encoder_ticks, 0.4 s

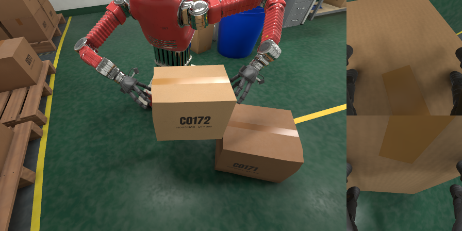R joints 94 18 -74 95 94 -53 24, 561 158 540, -14 78 -61, 80 45 39, 126, tips 19 -75 146, 18 75 146, -18 74 147, -18 -74 147. L joints 100 132 -97 123 -47 42 -16, 357 522 546, 54 -37 -76, 82 45 36, 126, tips 18 74 146, 18 -74 146, -18 -75 146, -18 75 146. Torso joints 39. Camera 1006 562 1092, -55 -33 -77, -47 88 -4
3116,2256,1206,3126,3118,1442,2318,126,19,-75,146,18,75,146,-18,74,147,-18,-74,147,3185,3553,948,3444,1516,2522,1869,126,18,74,146,18,-74,146,-18,-75,146,-18,75,146,39

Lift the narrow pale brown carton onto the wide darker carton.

3122,2147,1168,3160,3002,1526,2509,120,27,-68,147,18,78,146,-18,74,147,-18,-74,147,3176,3554,1016,3314,1544,2659,1798,126,18,74,147,18,-74,146,-18,-47,152,-18,61,151,40
